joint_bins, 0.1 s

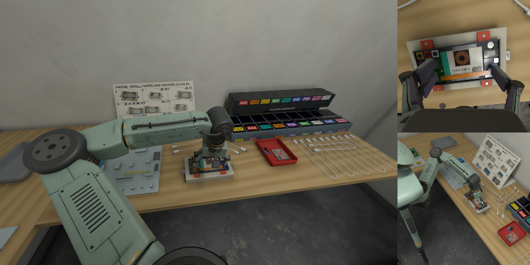R joints -49 105 79 130 -96 -87 -74, 615 -115 54, 21 0 -98, -14 -99 -3, 104. Torso joints 596. Base. Camera 241 -12 519, 78 -11 -62, -14 -99 0

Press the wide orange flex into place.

129 129 128 125 123 124 126 136 128 128 128 128
